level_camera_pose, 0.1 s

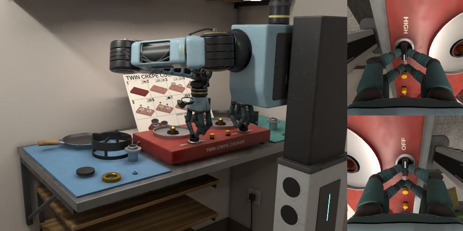R 267 368 1413, 0 100 0, 58 0 -82, 7, tips 19 -11 130, 19 12 130, -19 6 129, -19 -6 129. L 92 367 1292, 0 100 0, -58 0 82, 7, tips 19 10 131, 19 -14 131, -19 -6 129, -19 6 129. Base. Camera 464, 0 23 97, 100 -1 0
R567592603500600500558500418007t500500500i500500500m500500500r500500500 L523592573500600500442500582007t500500500i500500500m500500500r500500500 B500500500

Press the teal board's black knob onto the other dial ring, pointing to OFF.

R567591603500600500558500418000t500504499i500495498m500500499r500500501 L523591573500600500442500582000t500497499i500506498m500500499r500500501
